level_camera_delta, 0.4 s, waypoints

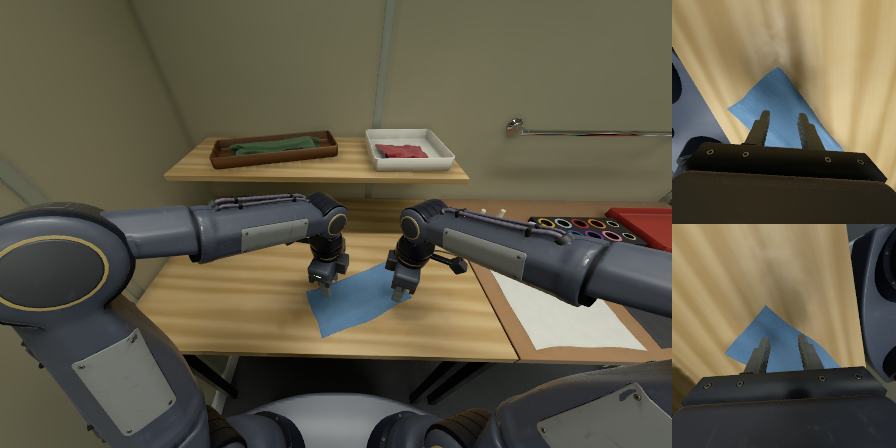R 153 488 302, -3 100 1, -34 0 -94, 40. L -15 488 315, 3 100 -1, 34 0 94, 40. Base. Head 0 42. Camera 550, 0 67 74, 100 0 0

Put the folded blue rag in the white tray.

R468504481501551502500 L524504532498551497500 B500500500 E500500
